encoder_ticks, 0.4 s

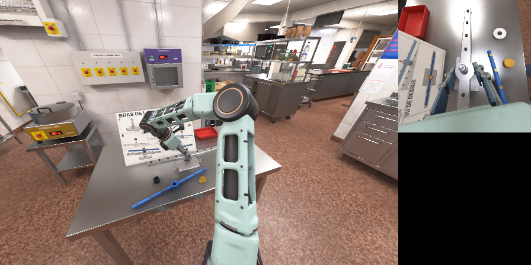R joints 47 39 66 102 -68 84 -54, 514 -148 79, 3 -54 -84, -100 -7 1, 48. Torso joints 241. Base. Camera -3 88 551, 73 -45 -51, -52 -85 0
2584,2496,2802,3212,1273,3001,1428,48,241,0,0,2048

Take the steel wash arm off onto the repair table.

2603,2456,2837,3167,1313,3043,1368,38,242,0,0,2048
